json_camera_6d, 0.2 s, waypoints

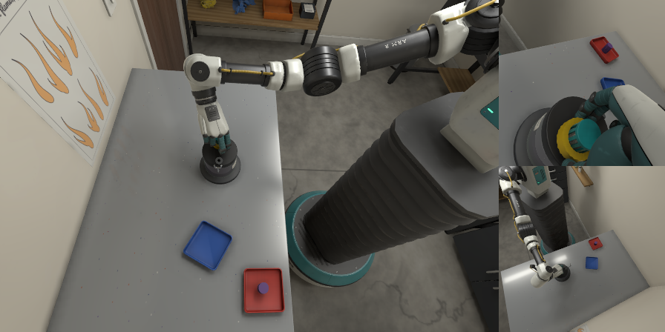R -94 -80 767, -9 48 88, 41 82 -40, 48, tips 15 15 124, 24 79 125, 6 78 125, -10 40 66, -22 39 59. Base. Camera 1605, 9 -47 -88
{"arm": {"position": [-0.094, -0.080, 0.767], "rotation": [0.909, -0.321, 0.265, 0.407, 0.819, -0.404], "gripper": 0.048, "thumb": [0.015, 0.015, 0.124], "index": [0.024, 0.079, 0.125], "middle": [0.006, 0.078, 0.125], "ring": [-0.010, 0.040, 0.066], "little": [-0.022, 0.039, 0.059]}, "base": [0.000, 0.000, 0.000]}

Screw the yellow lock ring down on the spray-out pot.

{"arm": {"position": [-0.093, -0.081, 0.766], "rotation": [0.875, -0.388, 0.290, 0.477, 0.794, -0.377], "gripper": 0.032, "thumb": [0.015, 0.019, 0.124], "index": [0.023, 0.079, 0.125], "middle": [0.006, 0.079, 0.125], "ring": [-0.010, 0.040, 0.066], "little": [-0.021, 0.039, 0.059]}, "base": [0.000, 0.000, -0.001]}
